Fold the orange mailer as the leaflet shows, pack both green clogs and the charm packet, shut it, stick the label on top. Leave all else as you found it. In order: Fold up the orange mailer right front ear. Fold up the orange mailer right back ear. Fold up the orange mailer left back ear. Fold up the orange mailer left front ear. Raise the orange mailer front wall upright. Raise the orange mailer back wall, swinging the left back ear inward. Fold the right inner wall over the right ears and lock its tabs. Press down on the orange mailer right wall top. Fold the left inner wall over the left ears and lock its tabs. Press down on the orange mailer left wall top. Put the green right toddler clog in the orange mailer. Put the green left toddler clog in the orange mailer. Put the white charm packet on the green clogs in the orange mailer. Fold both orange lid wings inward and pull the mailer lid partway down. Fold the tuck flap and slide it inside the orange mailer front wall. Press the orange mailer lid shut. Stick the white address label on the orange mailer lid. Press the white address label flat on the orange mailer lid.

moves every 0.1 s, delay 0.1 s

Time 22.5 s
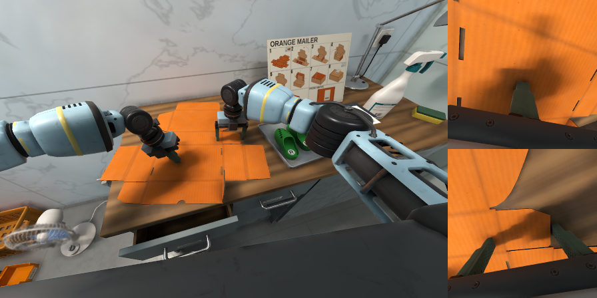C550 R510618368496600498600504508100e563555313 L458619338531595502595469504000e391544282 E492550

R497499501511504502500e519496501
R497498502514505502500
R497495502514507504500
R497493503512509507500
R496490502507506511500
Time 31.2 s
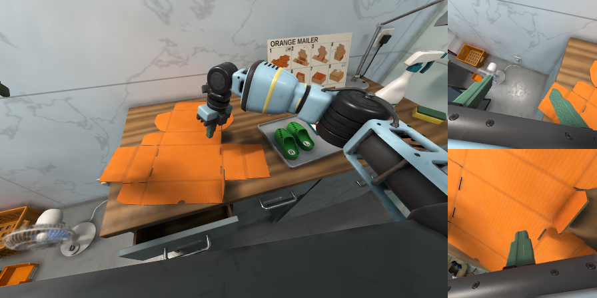C550 R489598353475597495571522567000e567548314 L371537321456580541586525544100e368500226 E492550

L485510472498502496500e488521472
L490513476498504496500e490523477
L495515480498505496500e491525481
L500516484498506495500e492526485
L505515488498507495500e492527489
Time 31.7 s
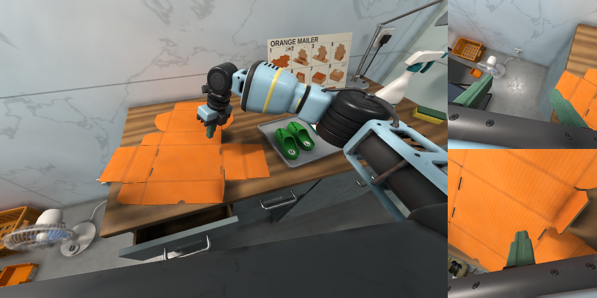C550 R489598353475597495571522567000e568548314 L364543306465584541590520538100e361513211 E492550

L508516491498508495500e493527493
L511515494499509496500e495524496
L515514497500510496500e496523498
L517512499500510496500e496524501
L518511500500510497500e497522504
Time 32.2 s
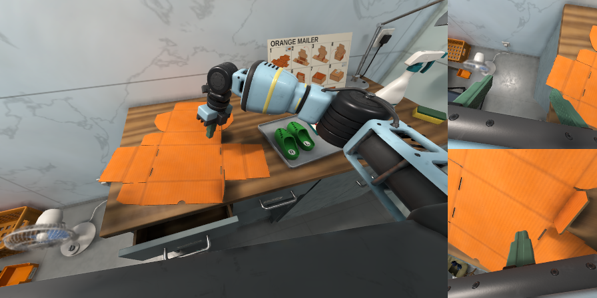C550 R489598353475597495571522567000e568548314 L369552301480588544597512522100e358528207 E492550

L518510502500510497500e498518506
L519507503500510498500e498519506
L519505503500510499500e498517510
L518505503501510499500e500514507
L517504504501509499500e499512508
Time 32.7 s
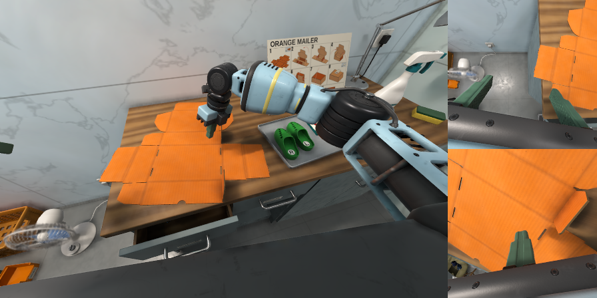C550 R489599353475597495571522567000e567548314 L379558303492588546600507503100e357540212 E492550

L516504503500508499500e499512508
R500496501501500500500 L513498503501507500500e500507508
L512502502500506500500
L509501502501504499500
L507501502500503499500
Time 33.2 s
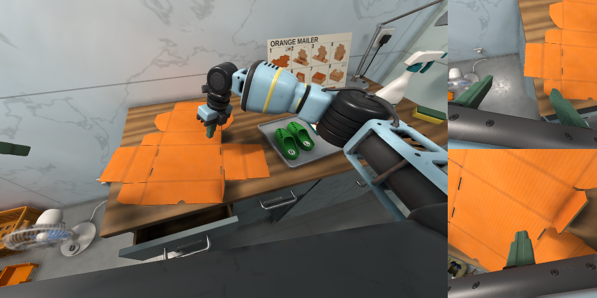C550 R489598353475597496571521567000e567548314 L387558304500588548599506488100e357545216 E492550

L505500501500503500500
hold
hold
hold
L500500501
L499502503500499499500e500499501
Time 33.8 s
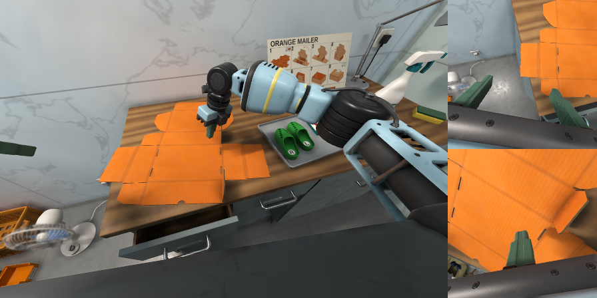C550 R489598353475597495571521567000e567548314 L390558304503587548599506484100e357546217 E492550

L498505506499499497500e500501502
L497507510498499495500e501507509
L497509515498499493500
L497514518497498492500
L498516521496498492500e503514518
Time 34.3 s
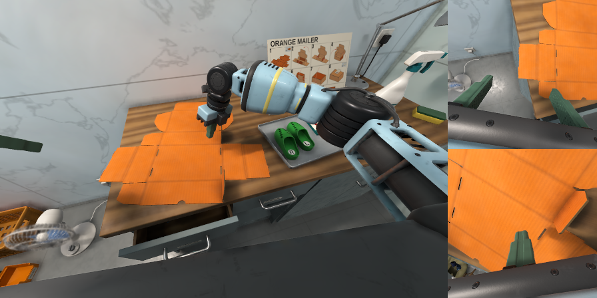C550 R489598353475597496571521567000e568548314 L388561309508588546599498486100e357549221 E492550

L500519525496499491500e505514523
L502522528495499490500e507516527
L505526531493499490500e510516532
L510528533493500492500e512513535
R500500500 L514530534492501493500e515511537
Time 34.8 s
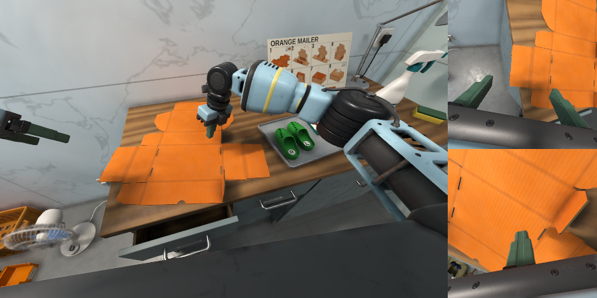C550 R489598353475597496571521567000e568548314 L389573323523590537597479489100e361558235 E492550

L518531534491501494500e517509539
L522530533491502495500e519504540
L524529532490502497500e523503541
L525525530491502500500e525499541
L526524528491503502500e527496539
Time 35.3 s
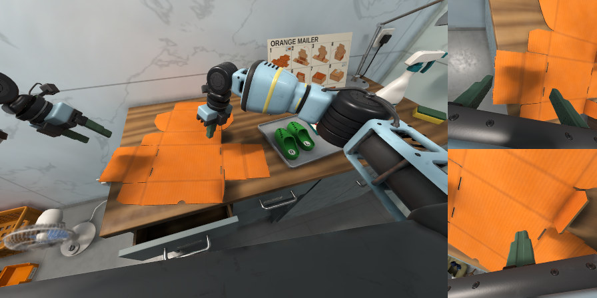C550 R489598353475597496571521567000e568548314 L399589341534592520594467492100e372562257 E492550

L524520526492503503500e528492537
L523516523493502505500e528489534
L520512520493502507500e528487531
L516508518494502507500e528486528
L513504517496501508500e527486523
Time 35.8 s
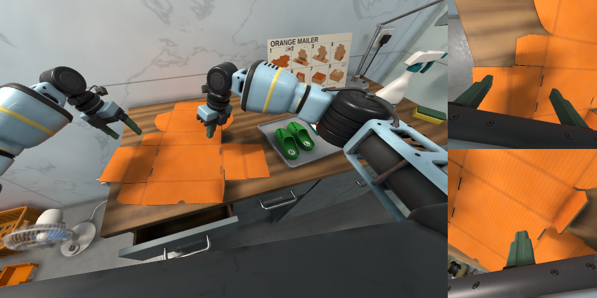C550 R489598353475597495571521567000e568548314 L412600355527596504596473492100e388557277 E492550

L510500515497501508500e525485520
L507499512497501508500e523486516
L505498510498500507500e520488513
L504495508499500506500e516489510
L502496506499500505500
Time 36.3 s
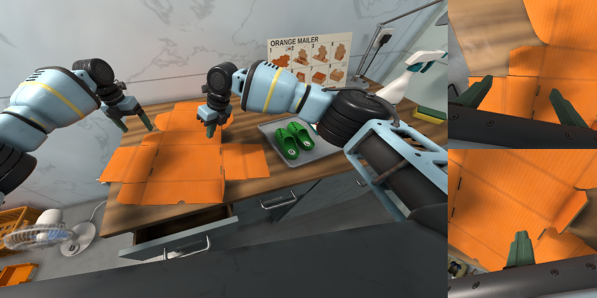C550 R489598353475597495571521567000e568548314 L417600362513599497599487492100e401549288 E492550

L501497504500500504500
hold
L500500501
hold
hold
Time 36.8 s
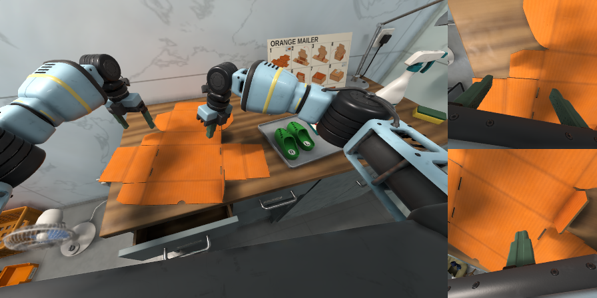C550 R489598353475597495571521567000e568548314 L418598365507600497599493492100e405547290 E492550

hold
R499502497501496499500 L500503500
R499505493501491498500 L501506500
R498507490502487497500 L502510501
R499509489503485496500 L503511501
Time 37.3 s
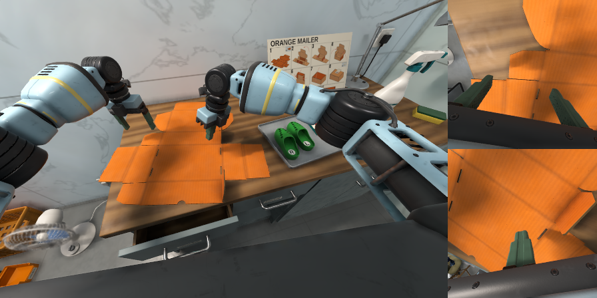C550 R489599351478597495565519574000e567548314 L418600365507600497599492492100e406548290 E492550

R500510489503484495500 L503512501
R500511490503484496500 L502512501500499500500
R501511492503484496500 L502512501
R502512492503484496500e496499500 L503512501
R501512493503484496500 L503512501
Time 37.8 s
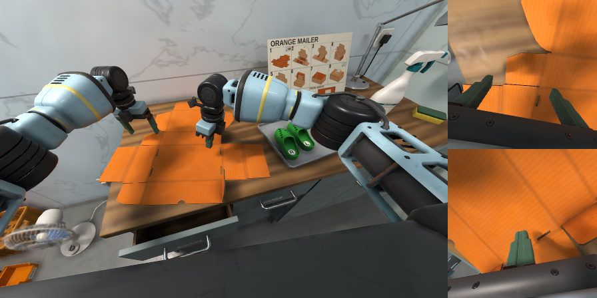C550 R489605345488599495540509591000e565549314 L419607365507600497599492492100e407551290 E492550

R501512494503484496500 L502512501
R502514494502484496500 L502512501
R502514495502484496500 L503511502500499501500
R501513496503486496500 L502511501
R501511497503487496500 L502510501
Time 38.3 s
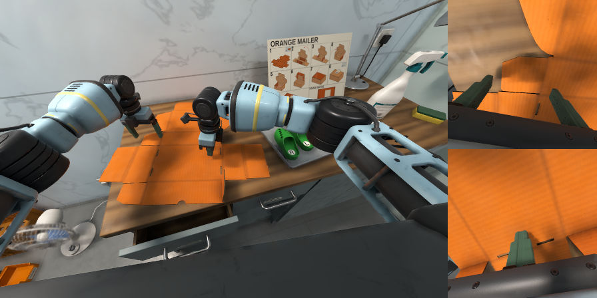C550 R490613342496600498511503599000e562551313 L421614366506600497600493493100e410554291 E492550

R501509498502490497500 L501507501
R500507499501494499500 L501505500
R500507500500497500500 L501506500
R500508500 L500508500
R500507500 L500507500
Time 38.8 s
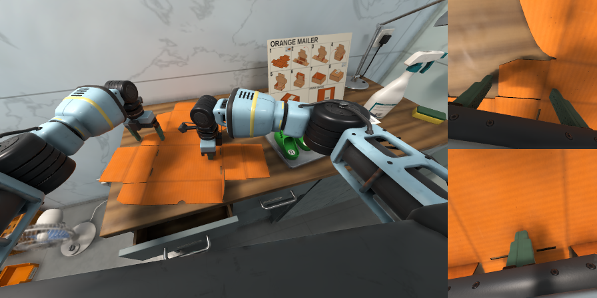C550 R490617342500600500498500600000e561553313 L421618366506600497600494493100e412556292 E492550

R500505500 L500505500
L500505500499500499500
hold
hold
R500506500500500499500 L501503500500500500500
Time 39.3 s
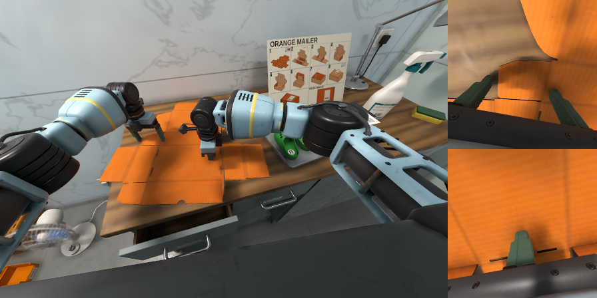C550 R490618342500600500498500600000e560554313 L421619367506600497600494493099e413557292 E492550

L503502500
L505501500499500500500
L507501500
L507501500
L506501501501500499500
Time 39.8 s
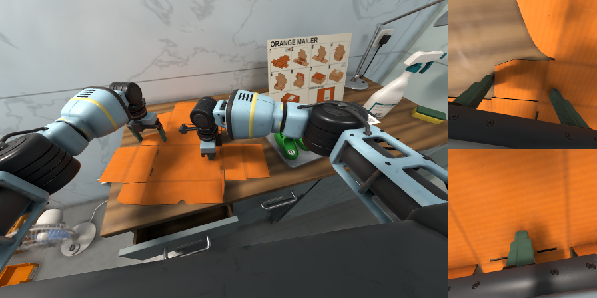C550 R490618342500600501498499600000e560553313 L423619366504600496600496494100e414557292 E492550

L504500502504499499500
L504499502507498499500e477502490
L503498502511497499500e468502485
L503496502514495498500
L503494503515493496500
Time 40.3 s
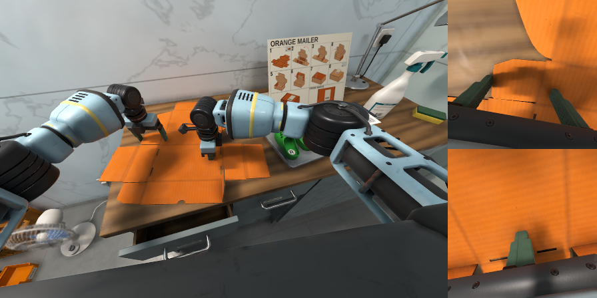C550 R490618342501600500498500600000e560553313 L424618367503599510600497497100e405557288 E492550

L503492504513492493500
L504489503508494490500
L504487501503498487500
L505485500501501484500
L506485500500502483500
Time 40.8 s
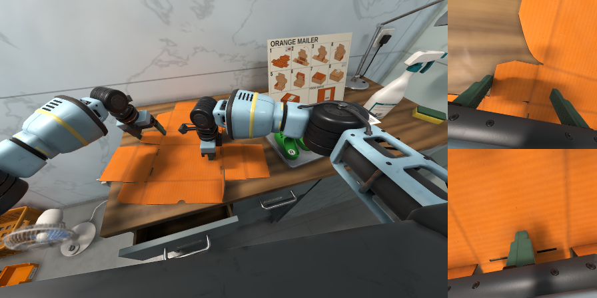C550 R490618342501600500498500600000e561553313 L425613368518595527598480505101e392560281 E492550

L506485500499501483500
L507485500498501483500
L509487499498503483500
L510489499497504483500
L511492500497503483500
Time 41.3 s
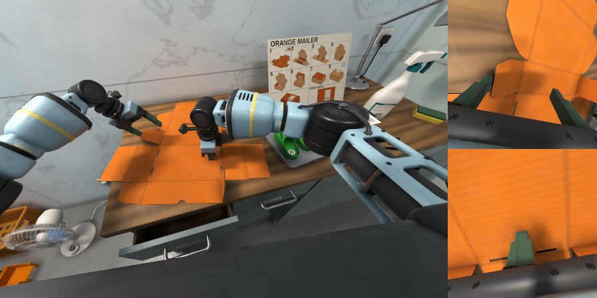C550 R490618342501600501498500600000e561553313 L426604368545586524588453503101e390561279 E492550

L510494501498502484490
L509493501499502485500
L511491502499502486479
L513492502498502491500
L516494502498501496485
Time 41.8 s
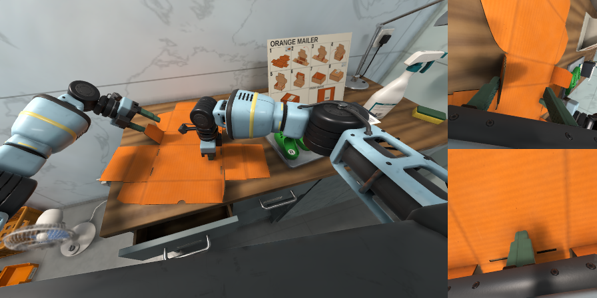C550 R490618342501600501498499600000e560553313 L432600368567572518573431501075e394563281 E492550

L520498502498501501500e506496505
L522504501498502505500e507494506
L525510501497502509500
L525515502497502513500
L523518502497502515500
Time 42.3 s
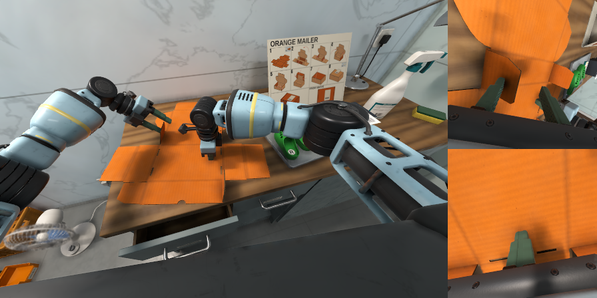C550 R490618342501600501498499600000e560553313 L444602368561578513578438502062e399561284 E492550

L519521501497501515500
L515525501498501514500
L510525501499501513500
L505516501500500508500
hold
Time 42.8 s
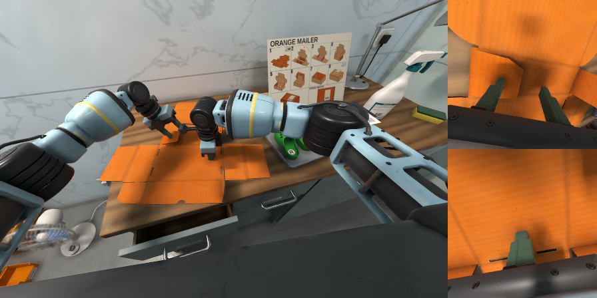C550 R490618342500600501498500600000e560553313 L452613368539592509592461502062e409560290 E492550

hold
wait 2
L499500501
L496491500500500499500
L493483500
L491484501498501502500
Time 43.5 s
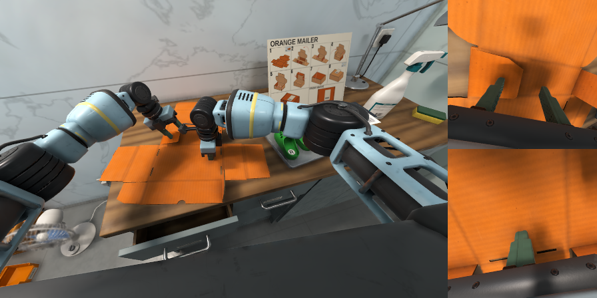C550 R490618342500600500498500600000e560553313 L452612368539592509592461502061e409560290 E492550

L491490500495502506500
L491493501494502509500
L487495501494502510493
L475501502494502513500
L463508503493501516460
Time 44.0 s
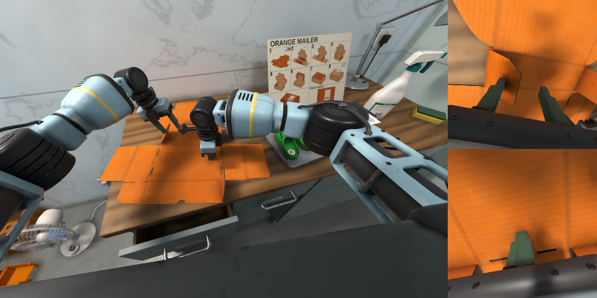C550 R490618342500600501498499600000e560553313 L446605368528596501596472502055e414553293 E492550

L468508501493501516460
L478504500494501515460
L485502499495500512500
hold
L498501500
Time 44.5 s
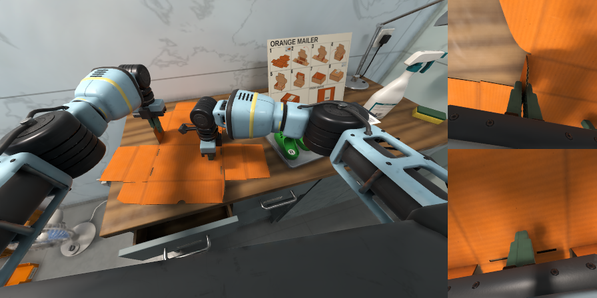C550 R490618342500600501497499600000e560553313 L431607368501599490600499502003e432548297 E492550

R500507500
hold
hold
L498500501502500501500
L498499499504500501500
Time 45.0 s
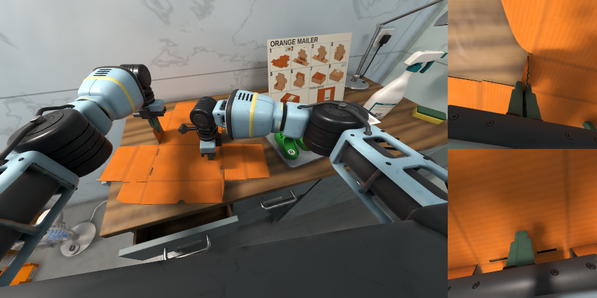C550 R490618342500600501498499600000e560553313 L431607369501599490600500502002e434547298 E492550

L498498498506500500500
L498497498506500501500e465500490
L499496497509500501500
L498495496512500501500
L498495495515500500500
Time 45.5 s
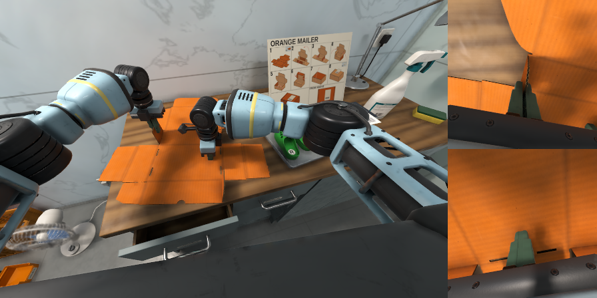C550 R490617342500600501497499600000e560553313 L431606367500600500600500502002e412549292 E492550

L498495493517500501500
L498495492519500501500
L498495492520500501500
L498495492521500501500
L498496492521500500500
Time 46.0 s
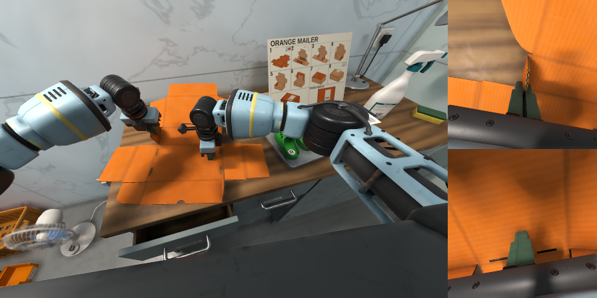C550 R489617342500600501497499600000e560553313 L431605362499595531600500502002e391552281 E492550

L498497492520499500500
L498498492520499501500e479506477
L498498492521499501500e481507477
L498499491521499500500
L498500491521499500500
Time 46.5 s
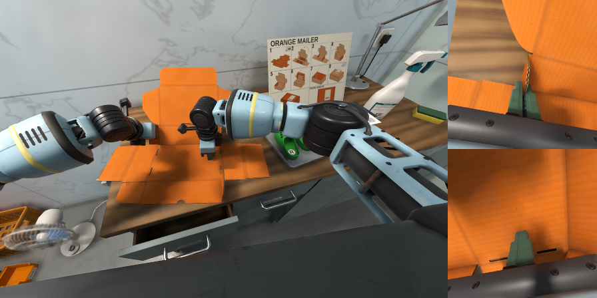C550 R489618342500600501497499600000e560553313 L431605357499578562600500502002e378556268 E492550

L498500492521499501500
L498499493520500501500
L498499494517500500500
L498499496513499500527
L498498498508499500500
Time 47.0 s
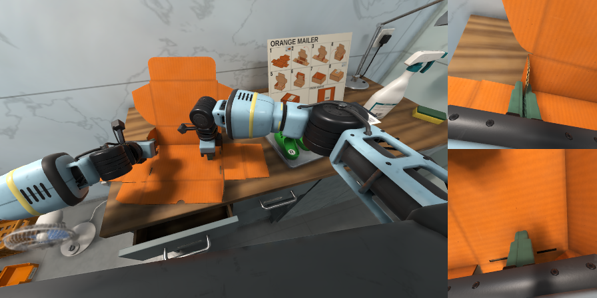C550 R489618342500600501497499600000e560553313 L432606352500553585600500500002e373565258 E492550

hold
hold
hold
hold
L500500499499500500520
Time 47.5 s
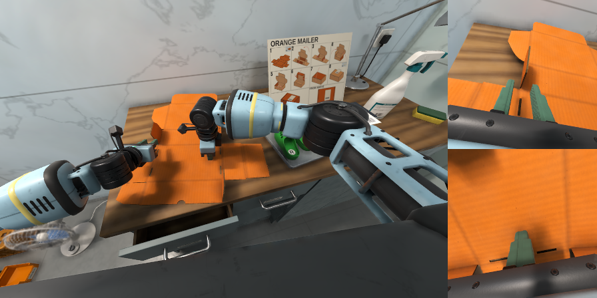C550 R489618342500600501497499600000e560553313 L431606351499547588600500501030e373567256 E492550

L500498493495500499500
L499495487491499499500
L497493481486499499500e493480498
L497494476483500498500e492477497
L496496473482500498500
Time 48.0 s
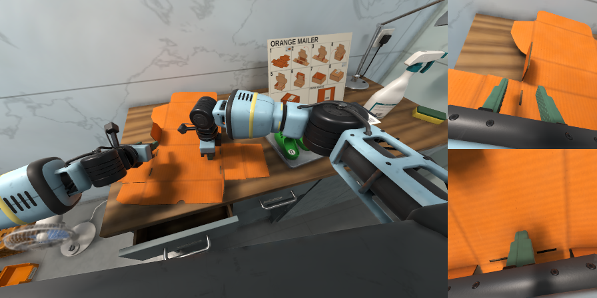C550 R489618342500600501497499600000e560553313 L430604346499558581600499502050e371562255 E492550

L495499472482500498540
L494501473482499498540
L493503472482499498540
L491505471482500498534
L490506471482500498500
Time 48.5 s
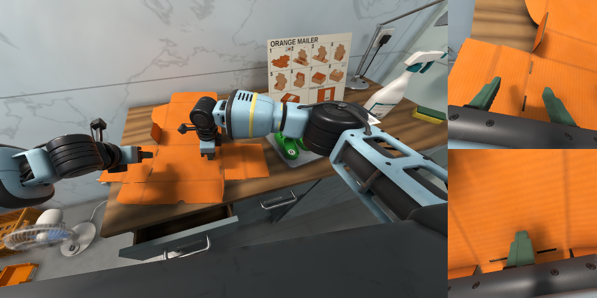C550 R489618342500600501497499600000e560553313 L427603330501582557600496505081e367554252 E492550

L490507473482499498500
L492507475482499498500
L495510477482500498500e499495500
L498514479483500498500e501497503
L499518483484499498500
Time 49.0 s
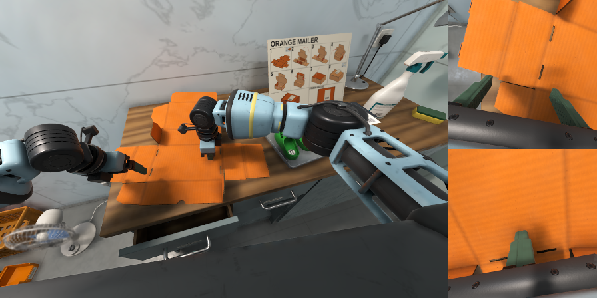C550 R489618342500600501497499600000e560553313 L423607315504596527600494507100e364551248 E492550

L499519486486499499500
L499517490489500499500
L500512494493500499500
L501510498
L500509500499500500500
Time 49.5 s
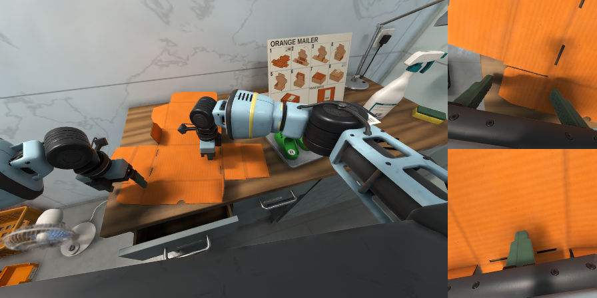C550 R489618342500600501497499600000e560553313 L422616308507600504599493510100e366553251 E492550

L500507501
L500505501
hold
hold
hold
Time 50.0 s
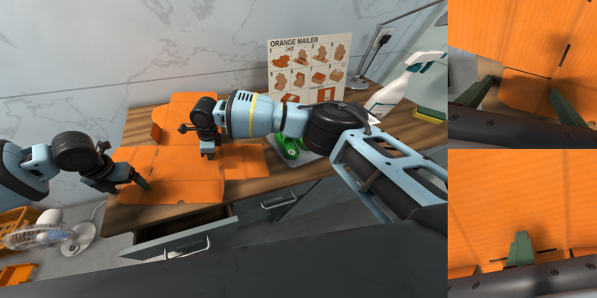C550 R489618342500600501497499600000e560553313 L422619308506600503599493510100e366554251 E492550

hold
L500501501
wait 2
L503502500500499501500
L505502499500499502500
L507502498
L507502499
L507502500
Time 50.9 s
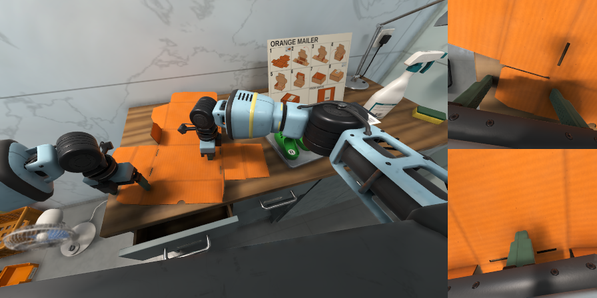C550 R489618342500600501497499600000e560553313 L423619307504600503599496511101e367555252 E492550

L507501500499500499500
L505501500496501498500
L503500500492502498500
L503499499488504499500
L503497499486505498500
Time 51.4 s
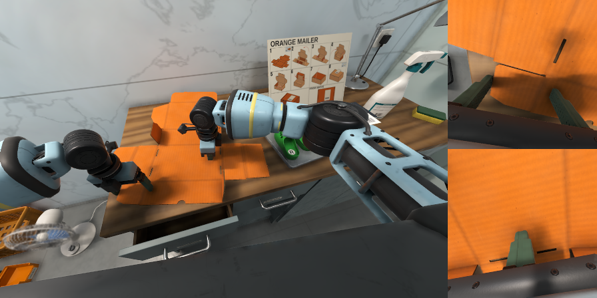C550 R490618342500600501497499600000e560553313 L425619307504600497599496510101e369555256 E492550

L503495499486507496500
L503492498488509493500
L502490499493507490500
L503487501498503487500
L503485502501500485500
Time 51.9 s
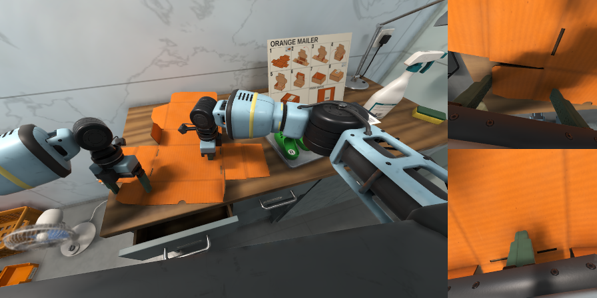C550 R490618342500600501497499600000e560553313 L426616306511596474599488499101e372556261 E492550

L504484502501498484500e491495487
L505484502501499483500
L506484502502499483500
L507486503504498483500
L508488503504497483500
